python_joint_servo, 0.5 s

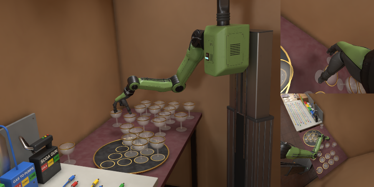R joints 11 31 94 -84 45, 499 -434 155, -10 -8 -99, 67 -74 0, 94, tips 15 -8 124, 24 101 125, 6 101 125, -10 40 66. Torso joints 821. Base. Camera 903 1304 774, -28 -92 -28, -95 31 -8
arm.servo_j([0.194, 0.545, 1.642, -1.471, 0.782])
arm.gripper.move(0.094)
arm.move_thumb(0.015, -0.008, 0.124)
arm.move_index(0.024, 0.101, 0.125)
arm.move_middle(0.006, 0.101, 0.125)
arm.move_ring(-0.010, 0.040, 0.066)
torso.move(0.821)
base.move(0.000, 0.000, 0.000)

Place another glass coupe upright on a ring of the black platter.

arm.servo_j([0.361, 0.645, 1.217, -1.284, 0.652])
arm.move_thumb(0.015, -0.008, 0.125)
arm.move_ring(-0.010, 0.040, 0.065)
